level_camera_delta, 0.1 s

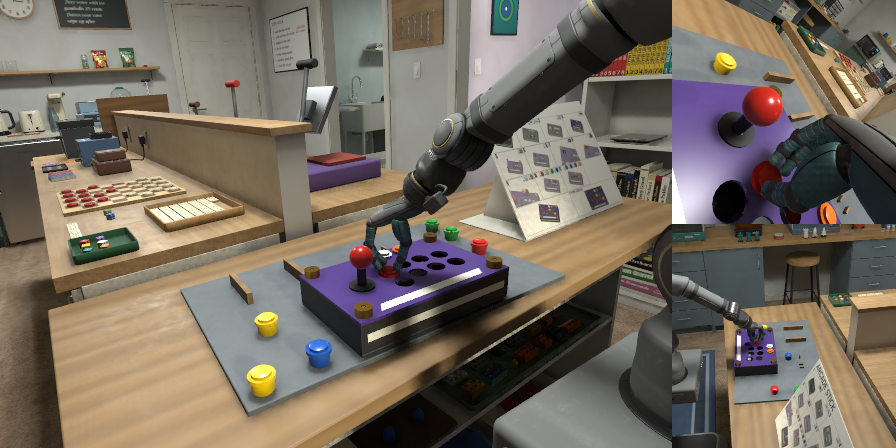R 65 274 619, -1 100 0, -85 -1 52, 15, tips 13 25 104, 20 54 106, 5 51 103. Base. Camera 358, -2 31 95, 100 6 0

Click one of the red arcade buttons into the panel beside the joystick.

R492459496499499500533t500481500i500515499m501526504 B500500500
